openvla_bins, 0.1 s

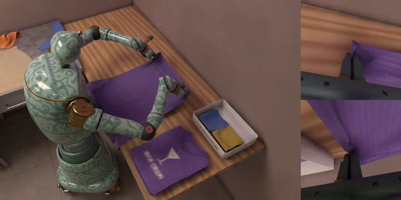R 216 -36 1443, 64 25 73, -42 -68 60, 3. L 42 -306 1681, 63 25 73, 43 68 -60, 4. Base. Camera 1984, -3 -64 -77

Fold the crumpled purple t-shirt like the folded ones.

135 128 133 128 128 128 2 135 127 133 128 129 128 2 128 128 128
